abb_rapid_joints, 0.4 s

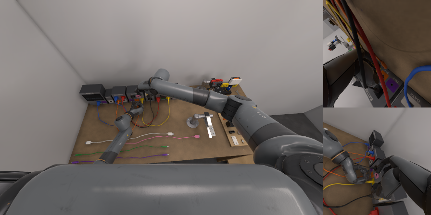R joints 53 25 -67 87 57 -46 5, 564 114 980, 0 7 -100, 44 90 6, 19, tips 17 22 108, 26 70 110, 6 44 75, -13 40 67. L joints -5 13 -19 73 -50 12 -43, 585 189 856, 97 20 -16, -13 93 35, 15, tips 20 -27 123, 25 -68 125, 6 -48 119, -12 -33 68. Torso joints 808. Base. Head 0 58. Camera 120 0 1548, 53 0 -85, 0 -100 0
T_ROB_R: MoveAbsJ [53.0,25.1,-66.8,87.3,56.5,-45.8,5.1], vmax, fine, tool0;
T_ROB_R: g_MoveTo 18.6;
T_ROB_R: Set_thumb [17.2,22.1,107.6];
T_ROB_R: Set_index [26.1,70.4,109.5];
T_ROB_R: Set_middle [5.6,43.9,74.7];
T_ROB_R: Set_ring [-13.1,40.1,66.7];
T_ROB_L: MoveAbsJ [-5.2,13.5,-18.9,72.9,-50.5,12.4,-43.2], vmax, fine, tool0;
T_ROB_L: g_MoveTo 14.8;
T_ROB_L: Set_thumb [19.5,-26.8,123.4];
T_ROB_L: Set_index [25.4,-67.7,124.8];
T_ROB_L: Set_middle [5.6,-48.4,118.8];
T_ROB_L: Set_ring [-12.4,-32.6,67.8];
Set_torso [807.5];
Set_base [0.0,0.0,0.0];
Set_head [-0.1,58.1];

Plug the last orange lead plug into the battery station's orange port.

T_ROB_R: MoveAbsJ [53.1,25.0,-66.8,87.2,56.5,-45.8,5.1], vmax, fine, tool0;
T_ROB_R: g_MoveTo 18.7;
T_ROB_R: Set_thumb [17.6,21.4,107.6];
T_ROB_R: Set_index [25.8,70.5,109.5];
T_ROB_R: Set_middle [5.6,44.0,74.7];
T_ROB_R: Set_ring [-13.3,40.8,66.0];
T_ROB_L: MoveAbsJ [-17.9,20.5,-23.0,91.3,-53.0,6.9,-38.1], vmax, fine, tool0;
T_ROB_L: g_MoveTo 15.0;
T_ROB_L: Set_thumb [19.6,-26.6,123.4];
T_ROB_L: Set_index [25.6,-67.7,124.8];
T_ROB_L: Set_middle [5.6,-48.2,118.6];
T_ROB_L: Set_ring [-12.6,-32.6,67.9];
